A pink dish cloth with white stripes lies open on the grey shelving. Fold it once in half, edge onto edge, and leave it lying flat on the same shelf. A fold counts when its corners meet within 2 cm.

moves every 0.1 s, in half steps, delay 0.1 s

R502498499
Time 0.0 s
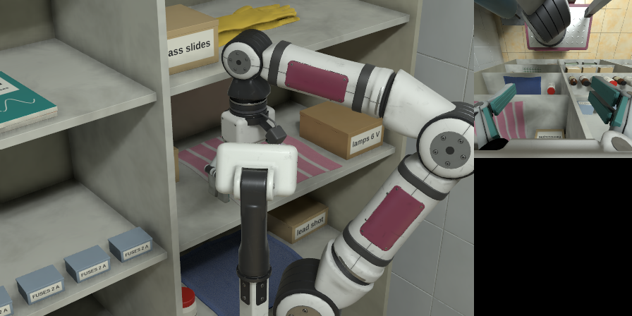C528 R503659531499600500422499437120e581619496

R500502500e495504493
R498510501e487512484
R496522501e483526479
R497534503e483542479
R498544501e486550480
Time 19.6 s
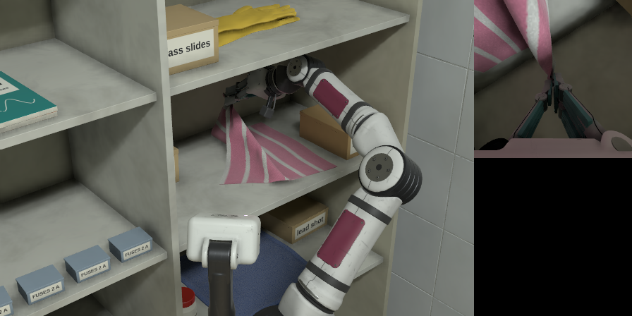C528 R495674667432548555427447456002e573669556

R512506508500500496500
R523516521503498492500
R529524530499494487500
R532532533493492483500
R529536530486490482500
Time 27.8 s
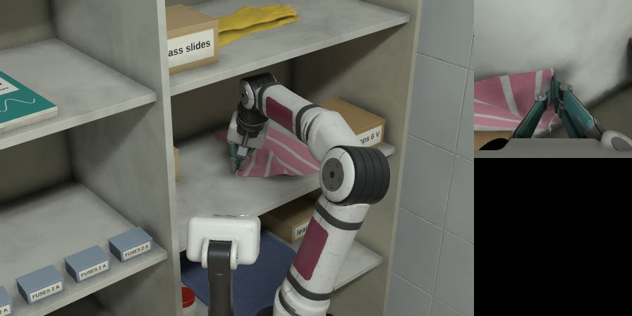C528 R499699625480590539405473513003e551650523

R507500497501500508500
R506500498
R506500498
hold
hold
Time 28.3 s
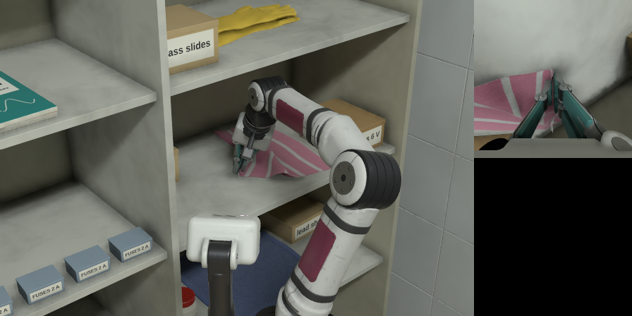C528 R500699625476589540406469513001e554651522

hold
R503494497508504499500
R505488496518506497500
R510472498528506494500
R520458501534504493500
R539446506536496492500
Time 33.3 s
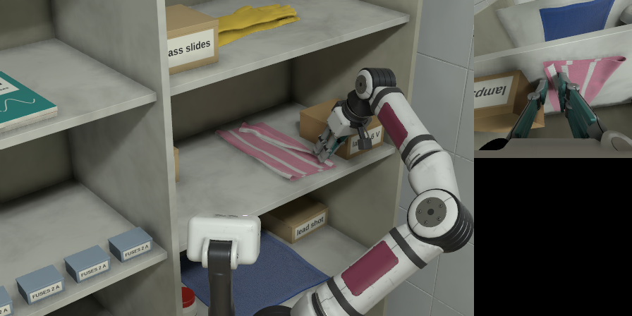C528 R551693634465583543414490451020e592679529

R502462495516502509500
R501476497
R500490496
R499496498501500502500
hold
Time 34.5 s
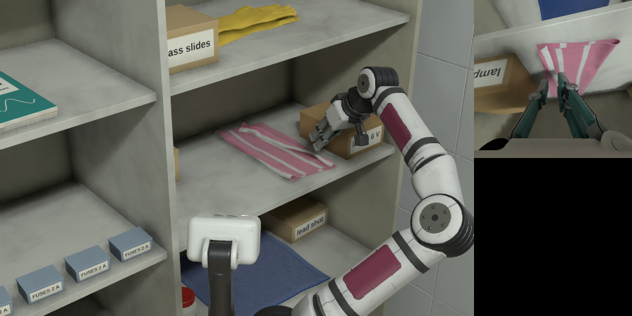C528 R544688637460577550414489450014e591678531

R410494544501494502500
R410494544501494502500
R410498544501496502500
R413500541498496501490e460484563
R411510541493494498500
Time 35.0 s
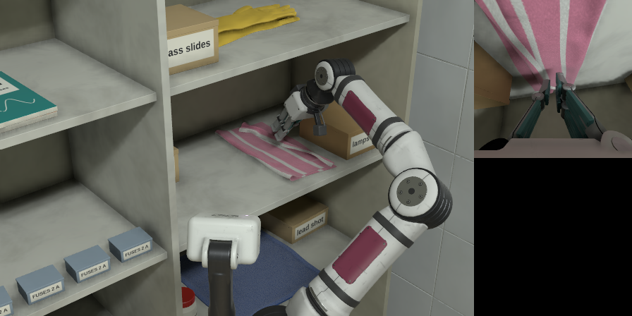C528 R519688649457576548417487446006e581672548

R424520541490494495500
R455532533484494491500
R494538524482496488500
R516526524488498492500
R522510530
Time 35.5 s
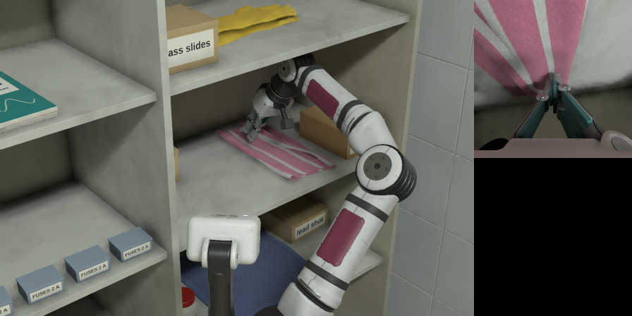C528 R507696659461585535419486443000e571672564

R524502534
R524498534
R524496534499500498500
R524496534
R521498532
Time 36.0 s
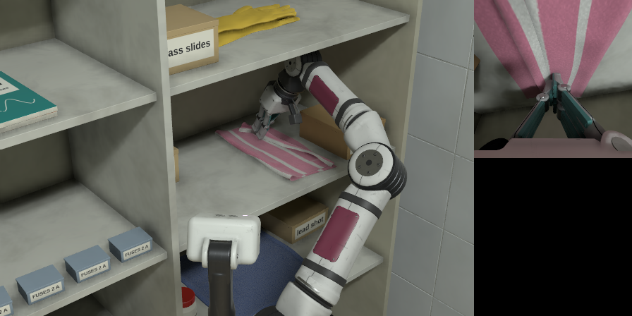C528 R513697668462586534419486443000e568676572

R524498534
R524496534
R523496532
R521492531503502501500
R518484525506502504514
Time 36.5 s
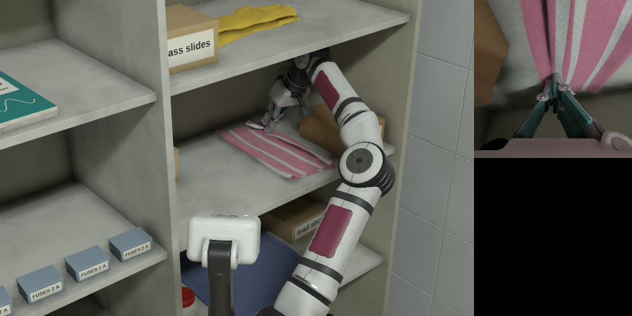C528 R520697678461586534419486443000e565680580

R510468503514502508500
R500456478520504512530
R492460464517504511500
R488476464509502507500
R491488476
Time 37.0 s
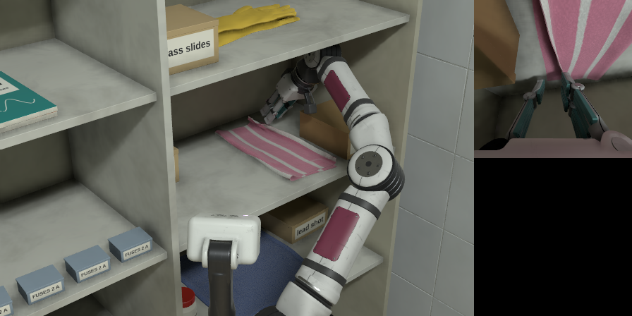C528 R520689676456578545418486444030e572677571

hold
R499496496
hold
hold
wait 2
R510492477503500501500
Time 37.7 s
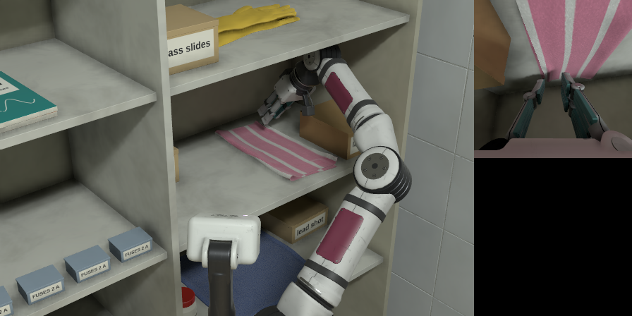C528 R520689674455577545418486444030e572677570

R520486453504502500500
R529482431506504498500e538488427
R533486414504504499500
R537490408504506499500
R537492408503506497500
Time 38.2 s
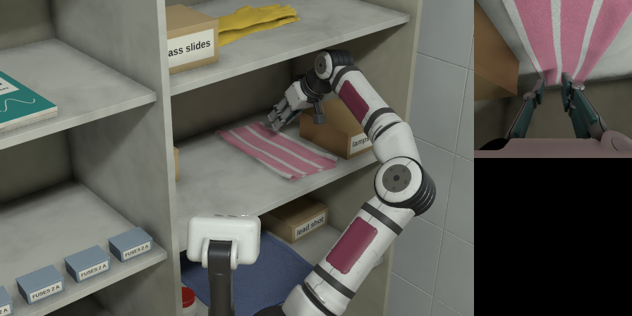C528 R528687656458576550416489447030e582674549

R536494406500504496500
R537496408499504496500e528506412
R538498410499504496500
R537500413498504494500
R529502431496502495500
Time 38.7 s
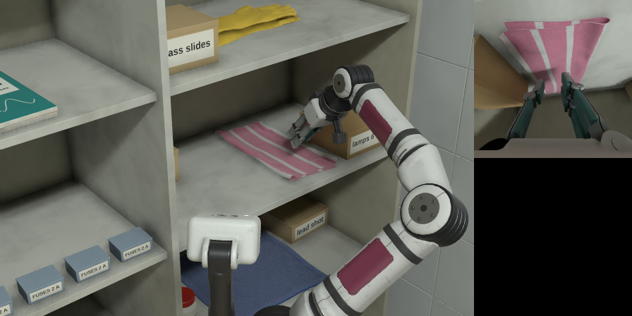C528 R538687632464577553413493451030e588674523

R520502451
R509500475497500499500
hold
hold
hold
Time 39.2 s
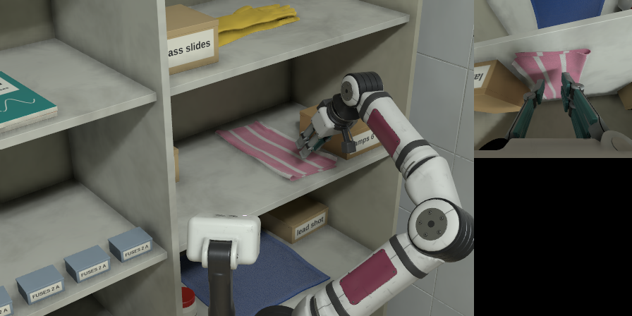C528 R540688626465578551413493451030e589675518

R501496497
hold
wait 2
R493504505498492494500
R487512511496486489500
R479524512492484484500
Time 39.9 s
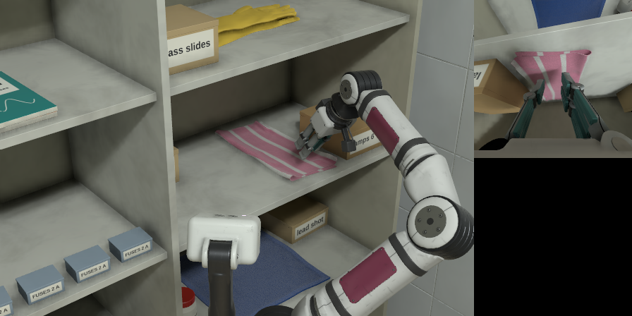C528 R539689627466581548416496447030e589674522

R477532507486484480500e483486545
R479530502485490484500
R485522495489498489500
R487510488493500494500
R486502486
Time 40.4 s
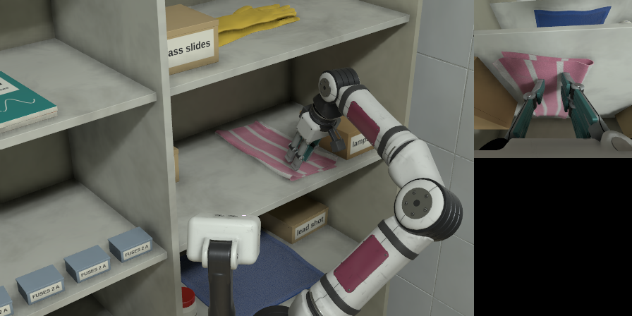C528 R534697627473589537419500441030e584670529

R488498485
R488496485
R490496487
R494496490
hold
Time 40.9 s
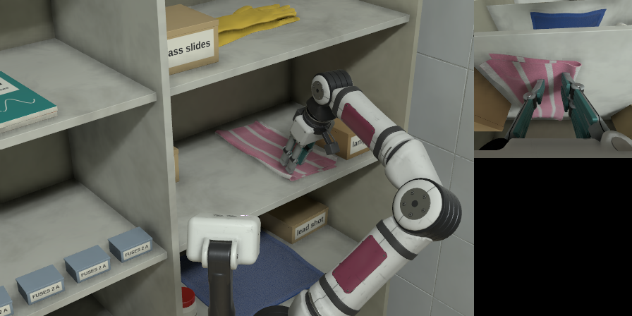C528 R531697624473589536419500441030e584670526

R499496496
hold
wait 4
R508494503
R514492509
R521494515
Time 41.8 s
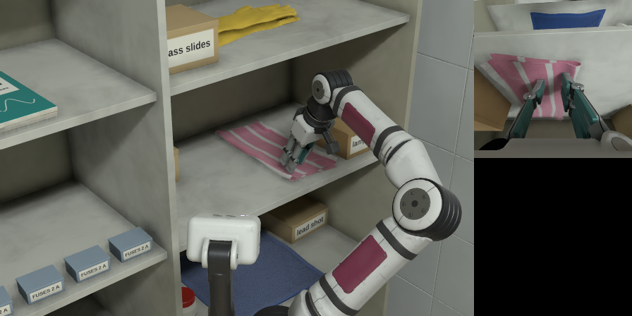C528 R532696625473589536420500440030e584670527

R524496518
R520500514
R514502508
hold
R501500497
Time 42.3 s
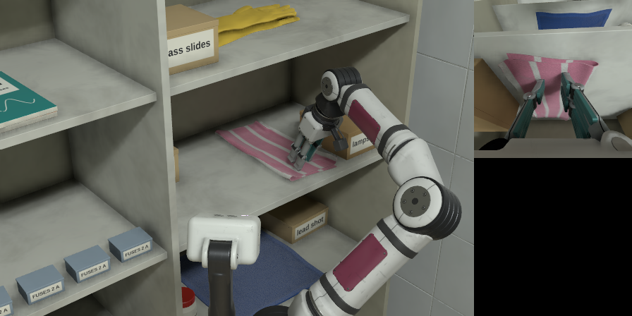C528 R536697629473589536420500441030e585671529

R498500494e506504500
R494498491
R492498490
R491498488
R491496488
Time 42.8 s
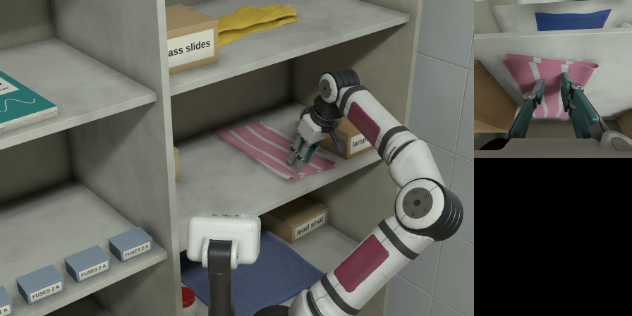C528 R535697627473589536420500441030e585671528

R492496490
R495498493
hold
hold
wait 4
R501486497
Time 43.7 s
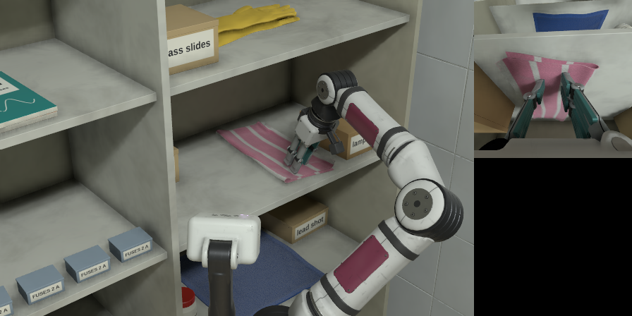C528 R534698626473589536420500441030e585671528

R503478497499504503495
R512486497492510512500
R521496498485516521492
R527498498482518526500
R530496499483518528496
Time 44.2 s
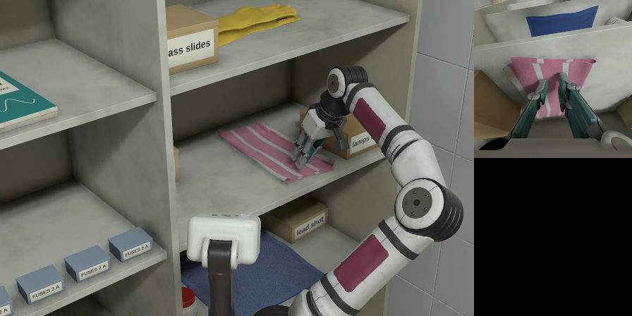C528 R538695626465588531415483450020e586672529

R535498501482518526500e521524511
R536498505485516523500e521524515
R535500512490508513500
R534504517493502503500
R526504516
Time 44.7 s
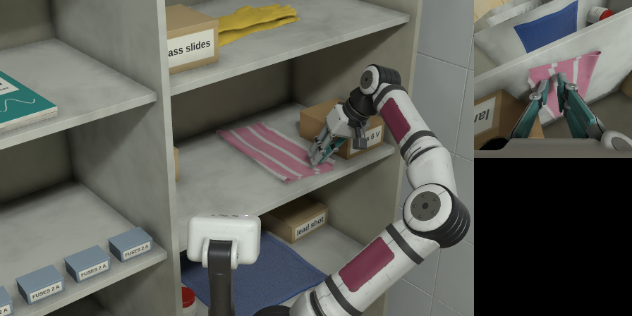C528 R548696629454585525414464463016e590677534

R520502514
R515500511
R511500506
R505502502
R501504497
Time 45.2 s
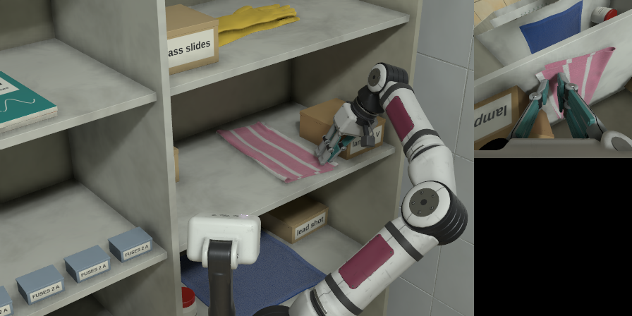C528 R551697632454585524414464463016e591678536

R500504496
R499502498
R499502498
hold
R496502495
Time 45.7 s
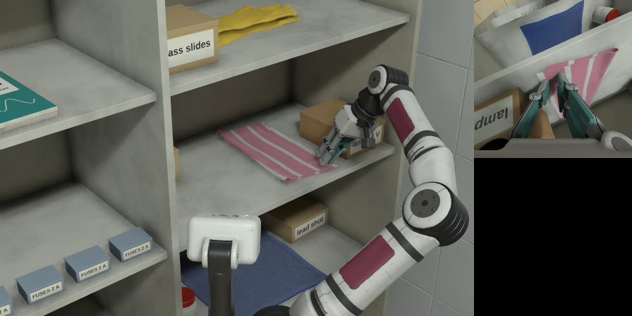C528 R552698632454585525414465463015e591678536

R493502492
R492502490
R492502490
R491502488
R491502488
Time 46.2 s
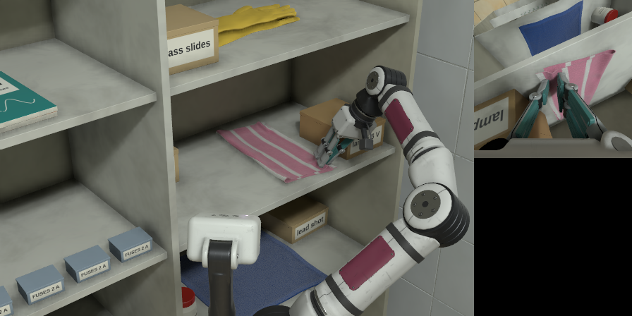C528 R550698631454585525414465463015e591678534

R493502492
hold
hold
hold
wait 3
R499494498
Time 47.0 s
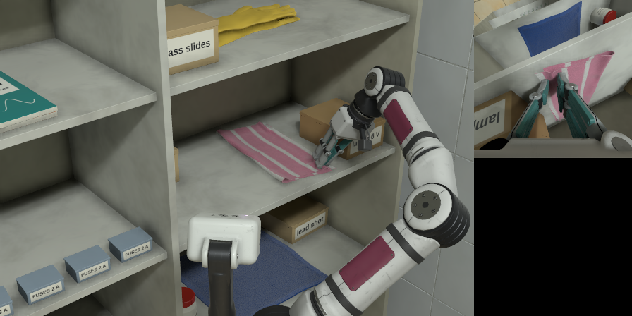C528 R549698630454585525414465463016e591677534

R499486498500500500504
R499474496505500496500
R500464496511498489510
R502470495517496483500
R504482494521496481504
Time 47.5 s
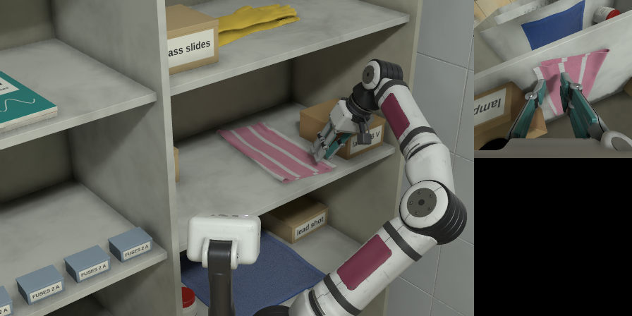C528 R549692630460587530412474459026e588674531

R502490495521496483500
R503494497516496487500
R501496497508498493500
R501496497
hold
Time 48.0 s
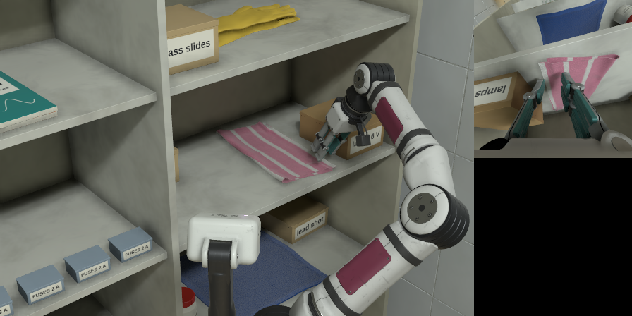C528 R550691630468586539412488455030e587673526

hold
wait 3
R502486482502496499503e506506493
R501472465503492497514e505506481
R504462449504490494500e501500470
R504458438503488492520e501500463
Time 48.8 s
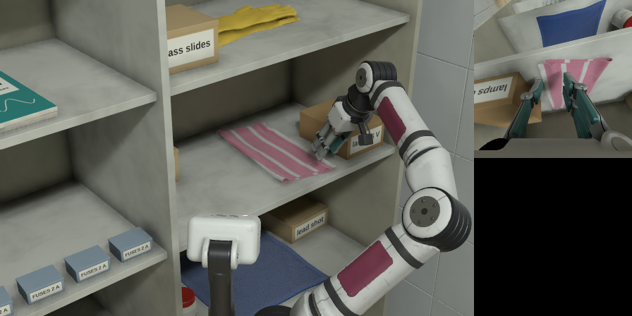C528 R550687623468586540414491450044e588673522

R507460431503486492500
R506466429504484494531
R504472434504486494500
R502480444504488494525
R500490455502490495500
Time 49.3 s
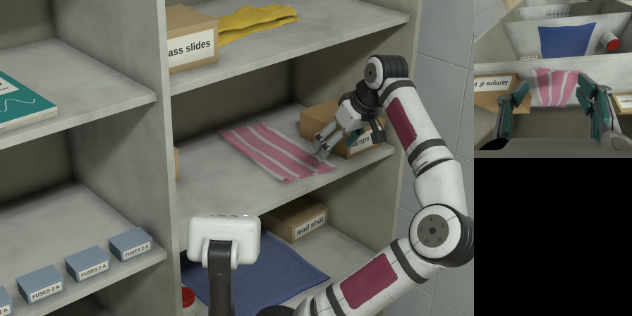C528 R552679607468586539420498440089e589675510

R500496468501492497500
R500496483
hold
R499498498
hold
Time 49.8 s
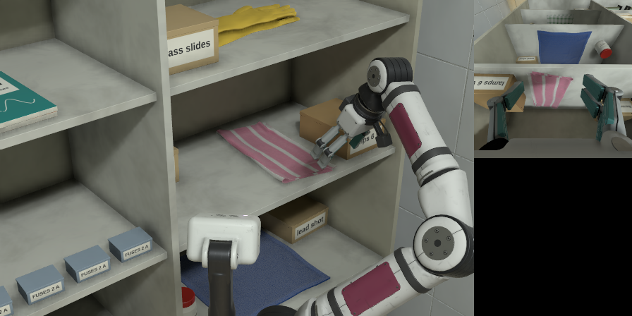C528 R552679602468586539422500437100e590676508

hold
hold
hold
hold
hold
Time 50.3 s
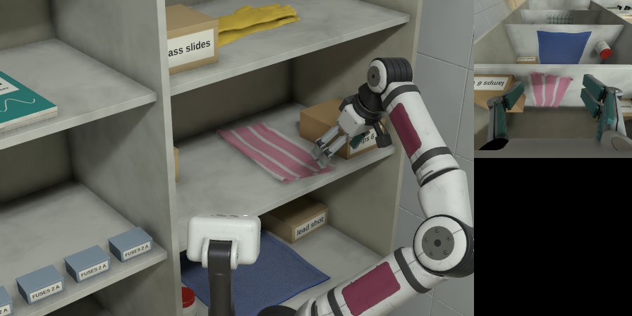C528 R552679602468587539422500437100e590676508

hold
hold
hold
hold
hold
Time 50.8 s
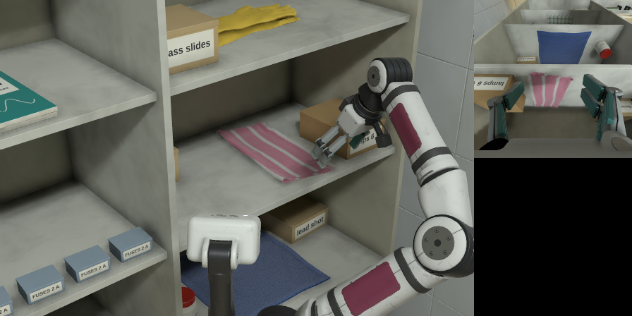C528 R552679602468587539422500437100e590676508

done
